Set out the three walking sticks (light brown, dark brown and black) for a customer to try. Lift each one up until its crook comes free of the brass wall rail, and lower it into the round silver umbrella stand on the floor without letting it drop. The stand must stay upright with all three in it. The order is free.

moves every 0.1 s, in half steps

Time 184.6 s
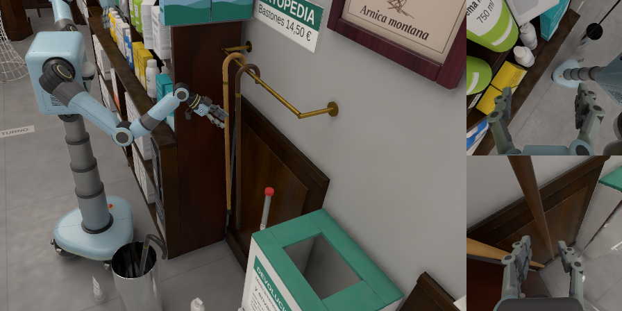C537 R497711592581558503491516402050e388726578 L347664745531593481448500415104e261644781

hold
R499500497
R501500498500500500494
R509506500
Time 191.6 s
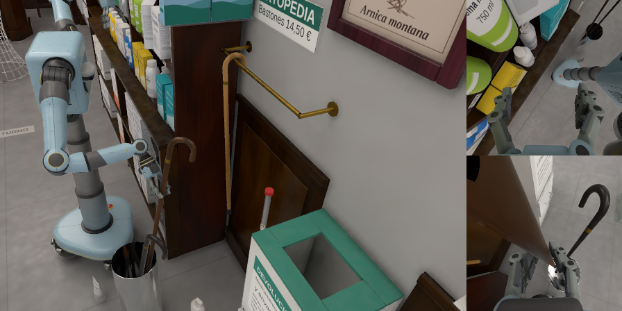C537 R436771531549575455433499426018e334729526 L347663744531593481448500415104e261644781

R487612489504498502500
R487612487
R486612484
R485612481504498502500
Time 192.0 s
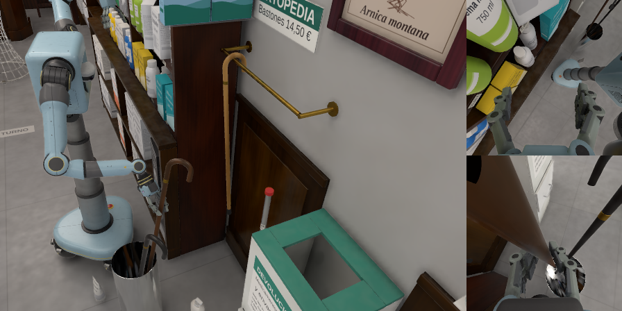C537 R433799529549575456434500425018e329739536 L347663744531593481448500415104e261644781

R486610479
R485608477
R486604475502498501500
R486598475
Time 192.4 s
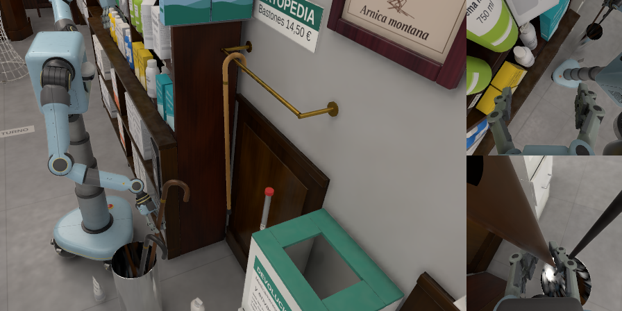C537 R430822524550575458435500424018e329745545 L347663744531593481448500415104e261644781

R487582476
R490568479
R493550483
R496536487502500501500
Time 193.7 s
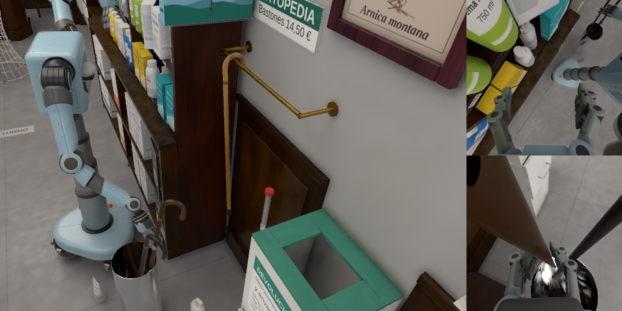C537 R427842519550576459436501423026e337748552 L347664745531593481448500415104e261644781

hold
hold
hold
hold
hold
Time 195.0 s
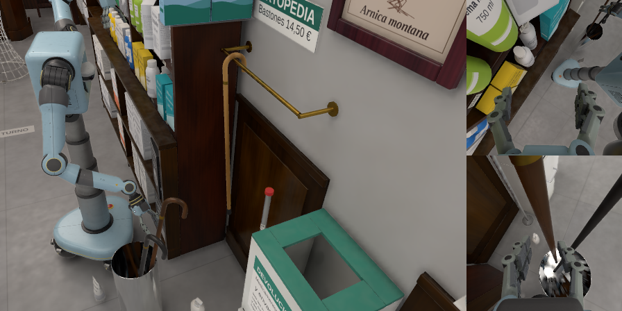C537 R423823531553576462441502420050e321745544 L347664745531593481448500415104e261644781

R523414570502482496500
R530416571502482496500
R538418572502480496500
R542418572500480496500
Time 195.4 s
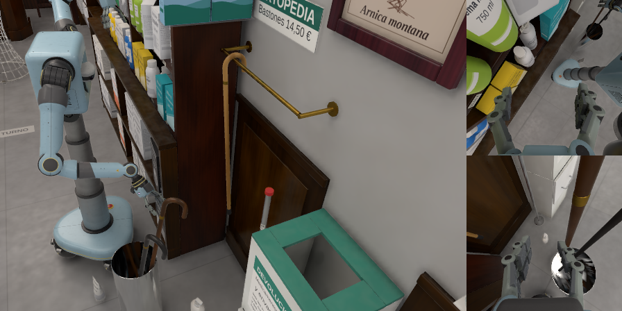C537 R427807544559575469450504414050e319744542 L347664744531593481448500415104e261644781

R547420572500478496500
R547422571503478495500
R550422570503478495500
R551422568503476495500
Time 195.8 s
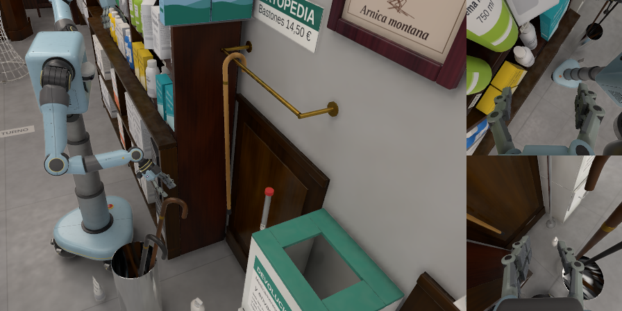C537 R438789561566573481466506406050e325745545 L347664745531593481448500415104e261644781

R552422566503474495500
R552420562503474495500
R555420561503474495500
R555420561503472495500
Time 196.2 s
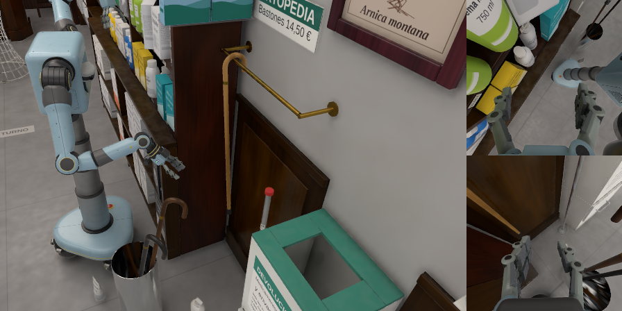C537 R448774573570571493481509402050e336747549 L347664745531593481448500415104e261644781

R556418559503470495500
R555416556503470495500
R556416554503468495500
R556418554503468495500
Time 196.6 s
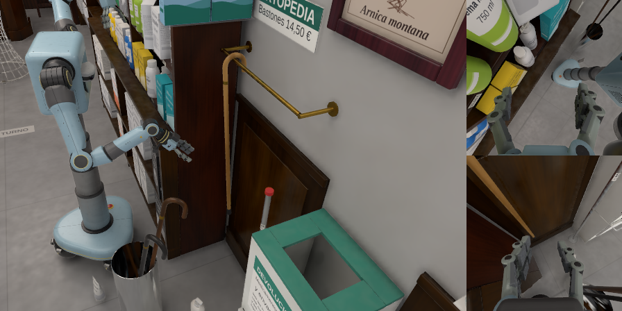C537 R461754586573568511506510401050e350745553 L347664745531593481448500415104e261644781

R556418553503468495500
R557416551503468495500
R558414549503466495500
R558416549504466493500
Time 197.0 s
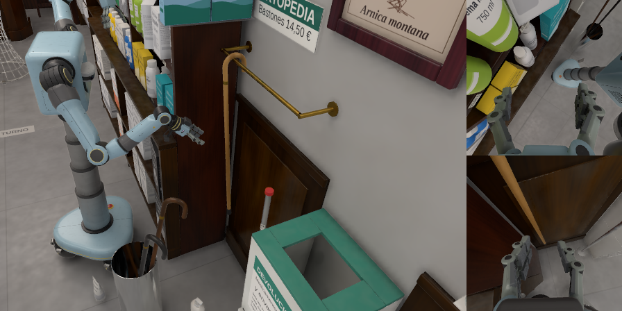C537 R473737597570565529529511405050e367739559 L347664745531593481448500415104e261644781

R556418546504466493500
R553420542503468495500
R545430536503472495500
R537444529502478496500
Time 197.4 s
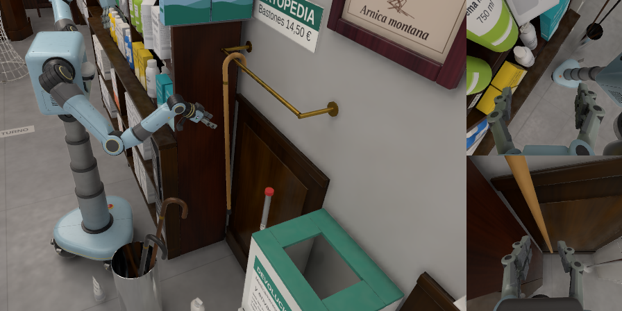C537 R485721607564562546551511415050e382729567 L347664745531593481448500415104e261644781

R524462519502486496500
R515476510501490498500
R507490504
hold
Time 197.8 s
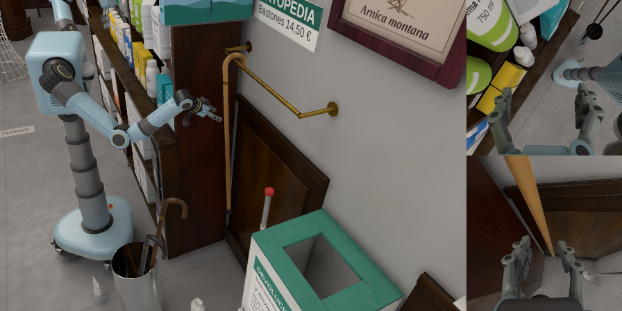C537 R489715609560561552558511419050e388724569 L347664745531593481448500415104e261644781

hold
hold
R506506505500500500494
R517514515
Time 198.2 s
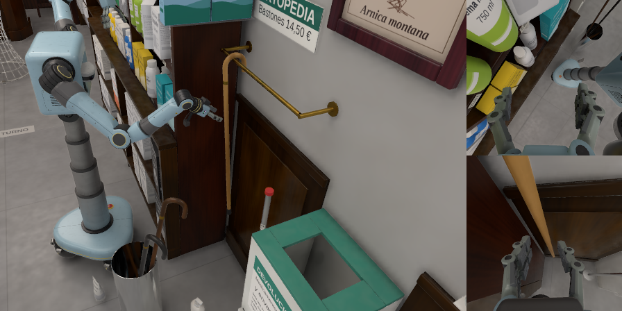C537 R490716610560561552558511419046e388724570 L347663744531593481448500415104e261644781

R536526531
R549534540
R554536545501502498500
R547534541
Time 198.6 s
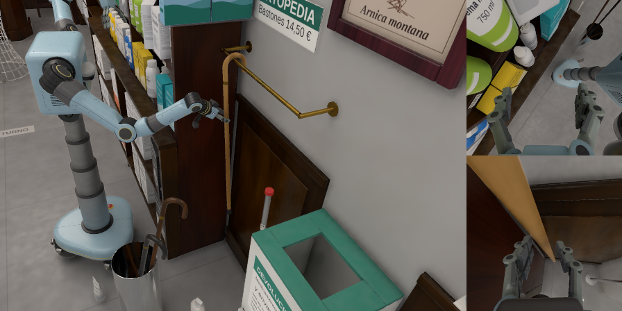C537 R499723619561561552558511419044e392722579 L347664745531593481448500415104e261644781

R534526530
R521514517
R509506504
R502500501
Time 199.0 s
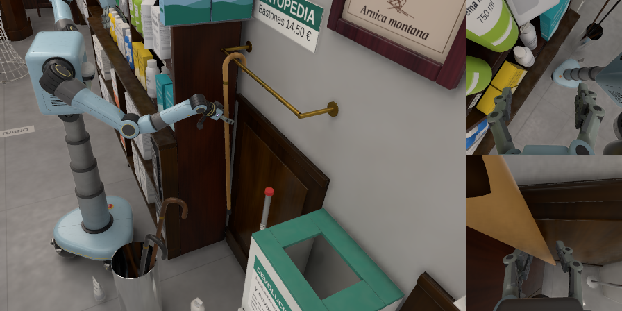C537 R503726622561560551558511419044e394719584 L347664745531593481448500415104e261644781

hold
R500498500500500500460
R500500500500500500460
R500500500500500500460
R498500499500500500462
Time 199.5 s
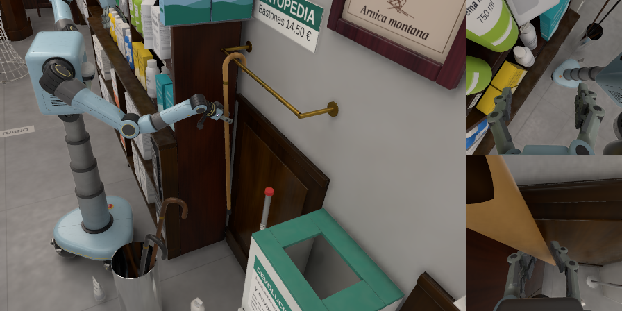C537 R503726622561560551558511419026e394719584 L347664745531593481448500415104e261644781

hold
hold
R500498500
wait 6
R498496499
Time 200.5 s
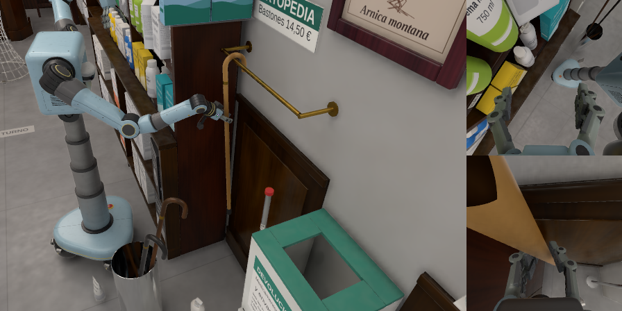C537 R503726622561560551558511419018e394719584 L347664745531593481448500415104e261644781

hold
hold
R500486500
R500474500
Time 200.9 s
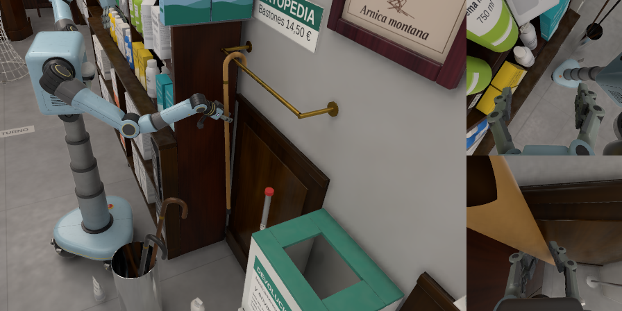C537 R504725622561561551558511419018e394719584 L347664745531593481448500415104e261644781

R498450499
R496432498
R498420499
R496424498
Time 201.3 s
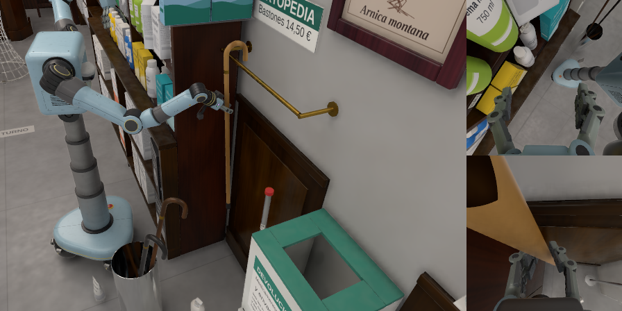C537 R503711622560561551558511419018e397714585 L347664745531593481448500415104e261644781

R492438494
R484454487
R463470471
R444480452
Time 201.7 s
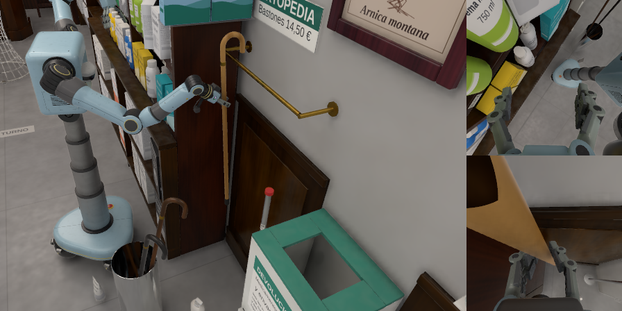C537 R498702618561561551557511419018e398712582 L347664745531593481448500415104e261644781

R427488435500496500500
R419492424499490502500
R418494419497482505500
R419492417496474509500
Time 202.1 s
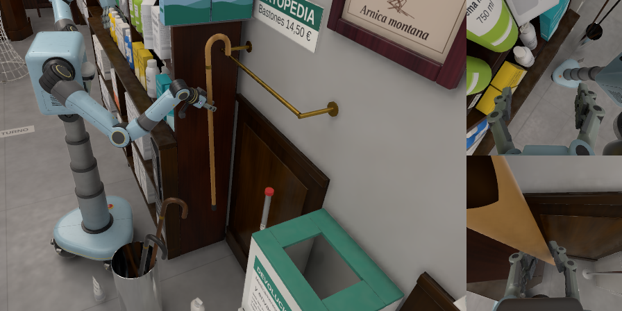C537 R482701602555562556564512424018e391717563 L347664744531593481448499415104e262644781

R419490417496466509500
R416492418496462509500
R410494420497462510500
R407496422496462512500
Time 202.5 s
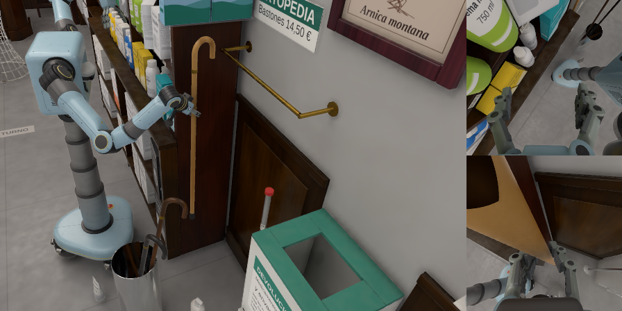C537 R464699585535566567580516442018e382711541 L347664744531593481448499415104e262644781

R405498426495460511500
R404500428496458509500
R403500429497460510500
R401500430497460510500
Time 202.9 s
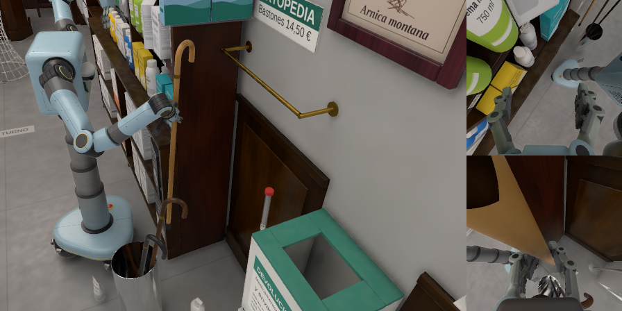C537 R447699573515568572591519463018e371703525 L347664745531593481448499415104e262644781

R401500430497460510500
R405500435496462509500
R419500444496468507500
R435500456496474507500
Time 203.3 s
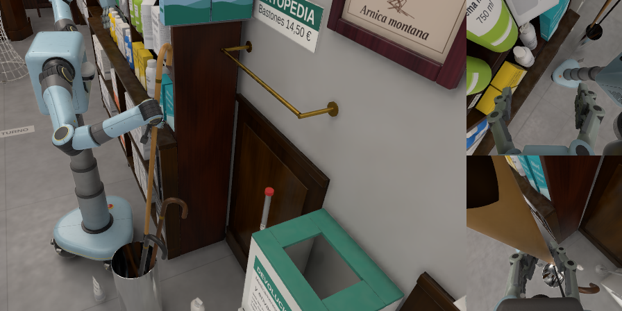C537 R427700559491570571597523489018e359691513 L347663744531593481448500415104e262644781

R453500468499482506500
R468500479498488504500
R483500489499494502500
hold
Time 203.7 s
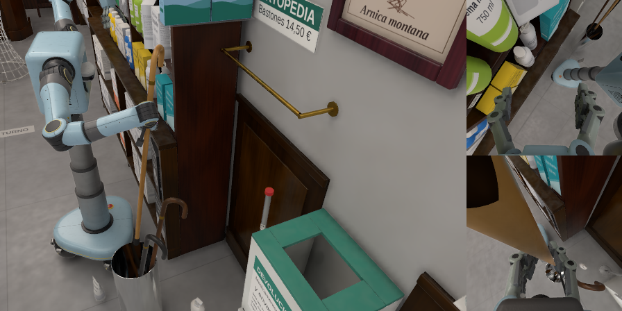C537 R421700555484570570597525496018e354683510 L347663744531593481448500415104e261644781

hold
hold
hold
R497508501500498500500
R496520503
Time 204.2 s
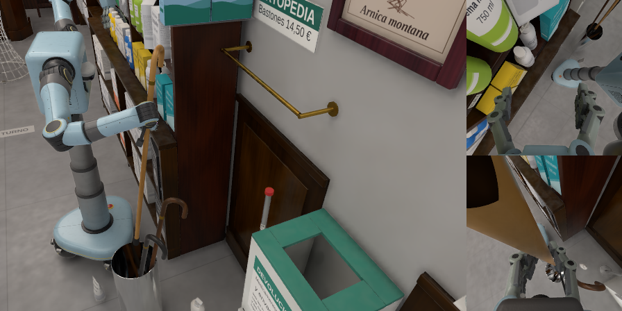C537 R421701555484570570597525497018e354684510 L347664744531593481448500415104e261644781

R496542504499496497500
R492564507499494497500
R487586507497490496500
R483600507496488498500
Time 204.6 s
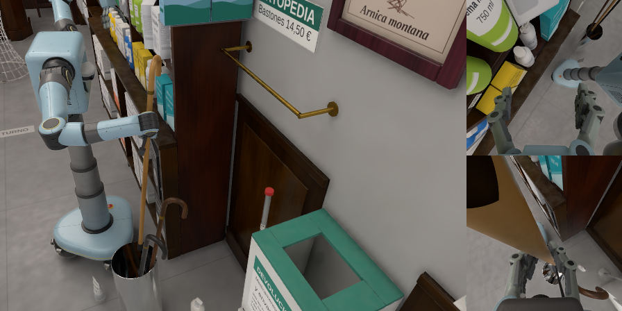C537 R420714556483571569597522501018e351682508 L347664744531593481448500415104e261644781

R482606509497488496500
R480608508497490496500
R479608507497490496500
R477608506497490496500
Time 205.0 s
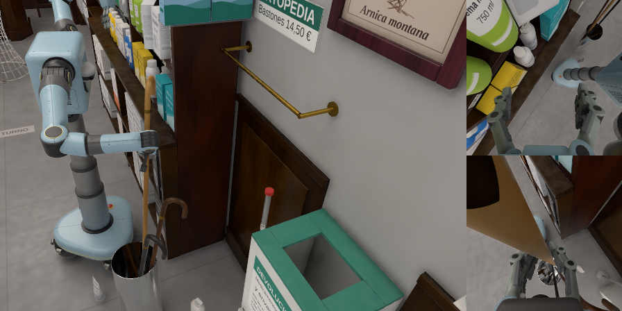C537 R416738558480573565598519509018e349692509 L347663744531593481448500415104e261644781

R477608506498488495500
R476608504497488496500
R474606503499490497500
R472606502499490497500
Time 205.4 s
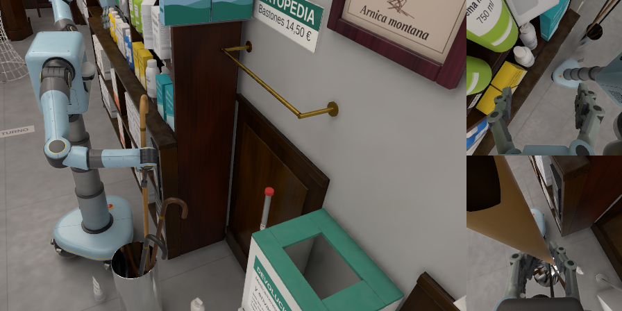C537 R411761559477575562597515517018e345708515 L347663744531593481448500415104e261644781

R470606503498490495500
R470606503498490495500
R469604500497490496500
R467604499497490496500
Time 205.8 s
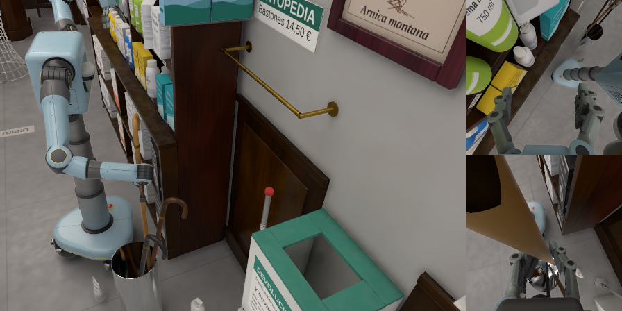C537 R405784560476577559596512524018e341722522 L347663745531593481448500415104e261644781

R467604499497490496500
R465606498500490496500
R463604497497490496500
R462604495496492496500
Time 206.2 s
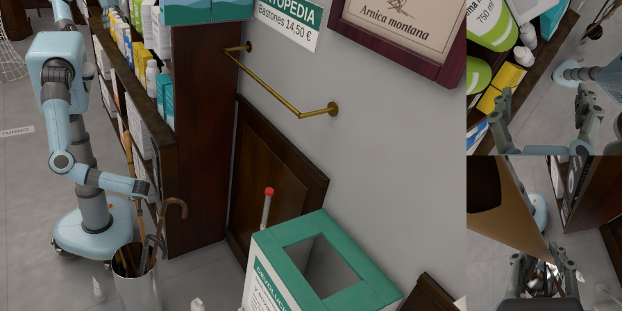C537 R397807560474578557594508532018e338733531 L347663744531593481448500415104e261644781

R461602494496492496500
R460602496497490496500
R461596494497490496500
R463588493497492496500
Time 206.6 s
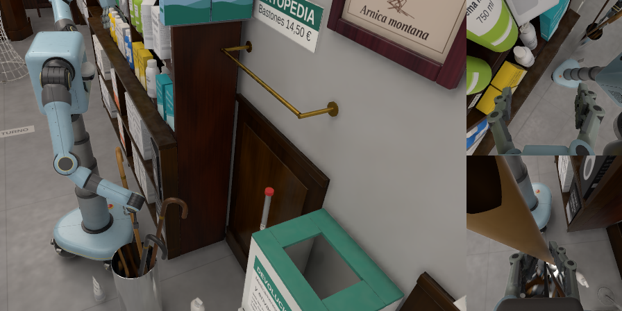C537 R390827559473580554593506537018e337741541 L347663744531593481448500415104e261644781

R468576493497494496500
R474562494496496498500
R480546495496496498500
R486534497496496498500
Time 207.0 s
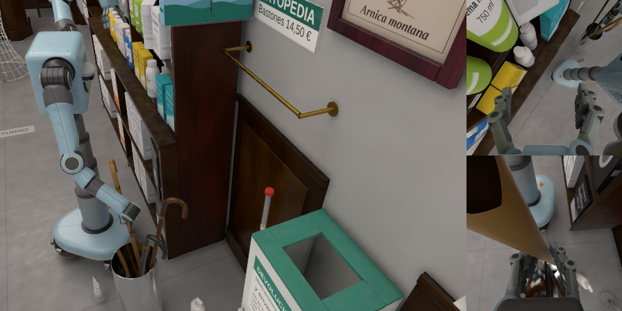C537 R383843558473581552591504542018e341744547 L347663744531593481448500415104e261644781

R490522497
R495514497
R496506498
hold
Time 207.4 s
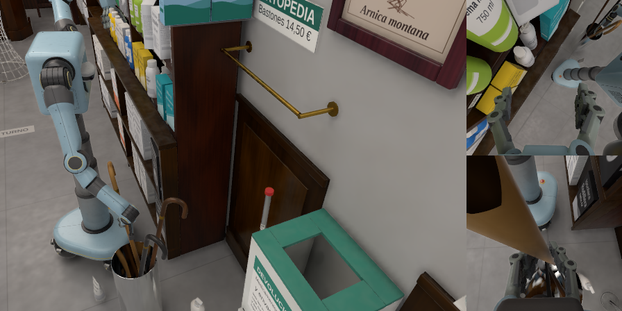C537 R381847558472582550590504543018e343745549 L347664744531593481448500415104e261644781

hold
hold
R500502500
R500508500
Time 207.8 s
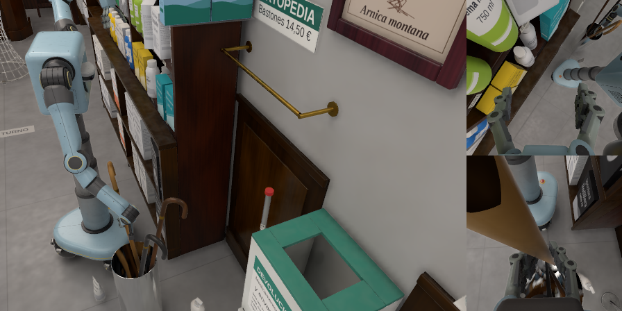C537 R381847558472582550590504543018e343745549 L347663745531593481448500415104e261644781

R500498500
hold
hold
hold
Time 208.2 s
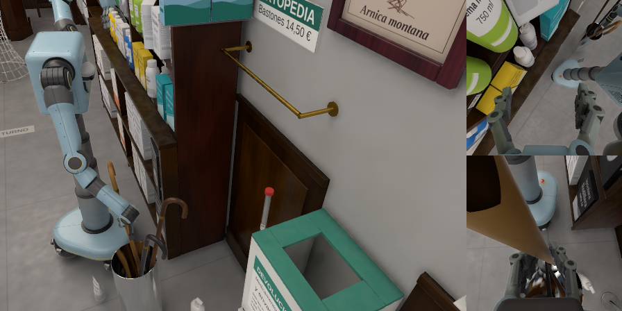C537 R381847557472582550590504543018e343745549 L347663744531593481448500415104e261644781

hold
hold
R500500500500500500531
hold
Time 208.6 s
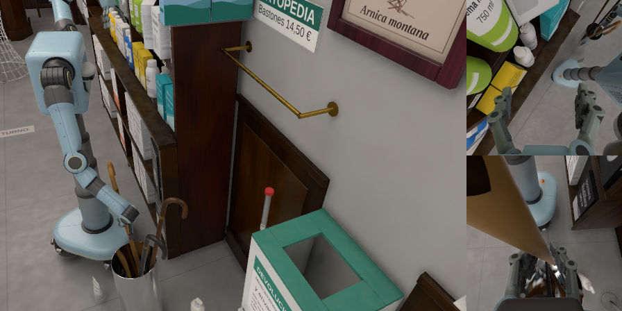C537 R381847558472582550590504543026e343745549 L347664744531593481448500415104e261644781

hold
hold
hold
hold
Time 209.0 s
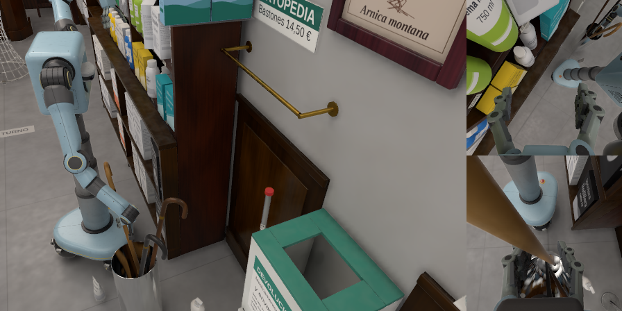C537 R381847558472582550590504543050e343745549 L347664745531593481448500415104e261644781

hold
R502494496
R504486493
R508474484
R512460475
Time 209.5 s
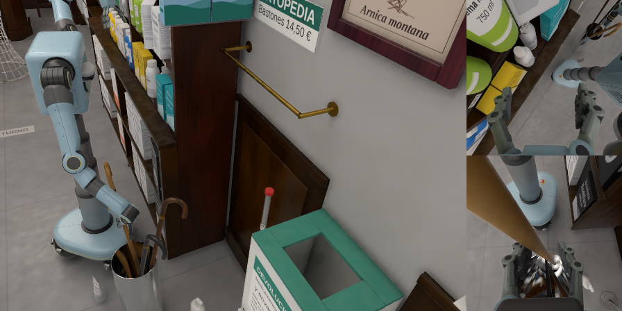C537 R382844556472582550590504543050e341744547 L347664745531593481448500415104e261644781

R521442463
R524428456
R527420451
R527416451
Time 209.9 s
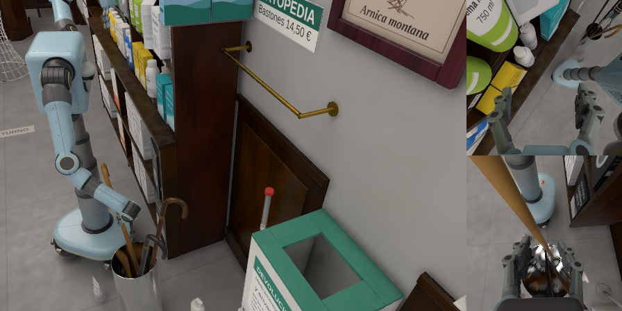C537 R387831547473582550590504543050e339739538 L347664745531593481448500415104e261644781

R527416451
R526420453
R523432458
R519444467
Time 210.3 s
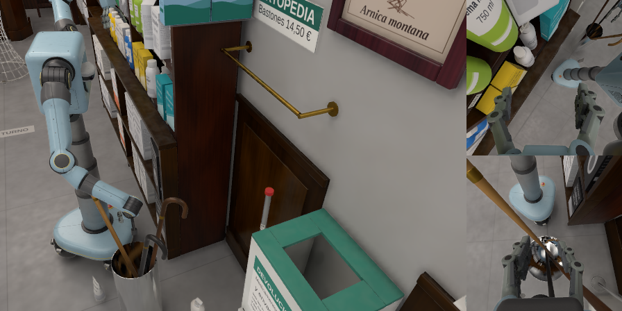C537 R392814537473582550590504543050e340730528 L347664745531593481448500415104e261644781

R513460478
R508474484
R504488491
hold
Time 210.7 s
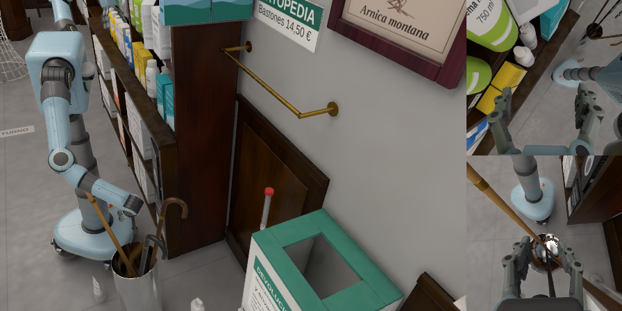C537 R394808534473582550590504542050e341726525 L347664745531593481448500415104e261644781

R500498500500498500500
hold
hold
hold
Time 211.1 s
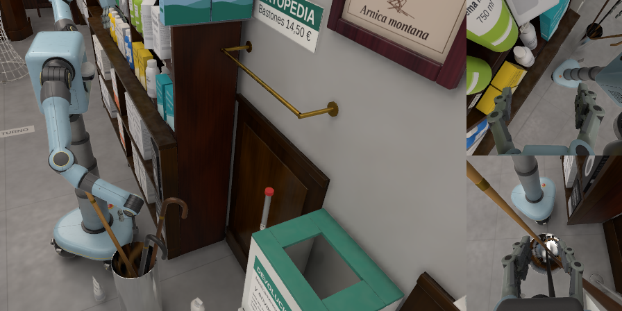C537 R394808534472582550590504543050e341726525 L347664745531593481448500415104e261644781

hold
hold
hold
hold
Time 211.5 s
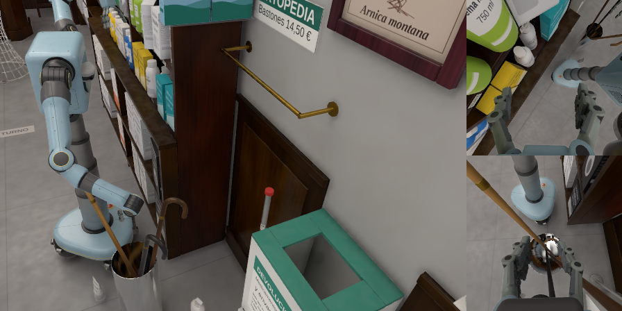C537 R394808534472582550590504543050e341726525 L347664745531593481448500415104e261644781

hold
hold
hold
hold
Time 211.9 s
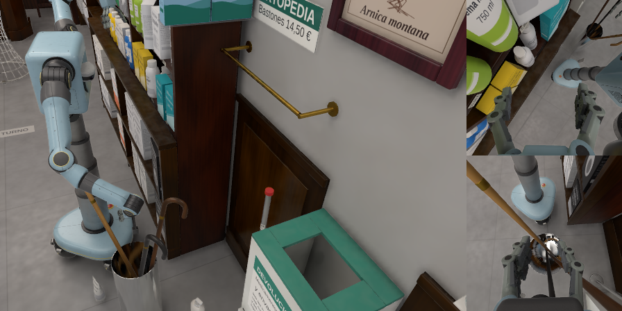C537 R394808534472582550590504543050e341726525 L347664745531593481448500415104e261644781

done
